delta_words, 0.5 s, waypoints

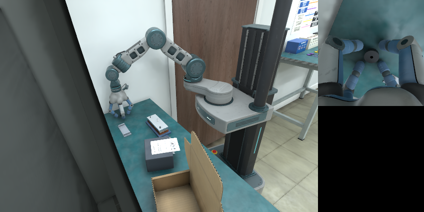R -279 587 898, 0 100 0, 34 0 -94, 51, tips 0 -35 157, 35 0 158, 0 35 157, -35 0 157. Base. Camera 1405, -5 52 85, 100 9 0

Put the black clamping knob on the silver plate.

R right 0 tipaway 0 close 9t500504500i494500500m500496500r504500500 B500500500
